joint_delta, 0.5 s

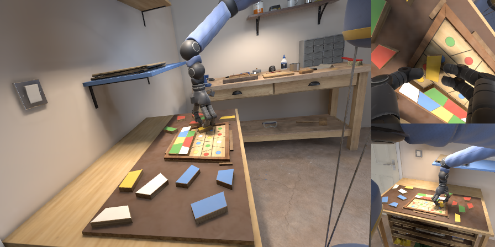R joints 79 69 -110 111 -63 -15 19, 575 -484 53, 0 0 -100, -36 93 0, 39, tips 0 -32 158, 15 30 160, -15 30 160. Torso joints 903. Base. Camera 718 419 388, -6 -94 -32, -98 11 -16

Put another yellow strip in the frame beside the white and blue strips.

R487495500492511496510500t500500500i500500500m500500500 B500500500
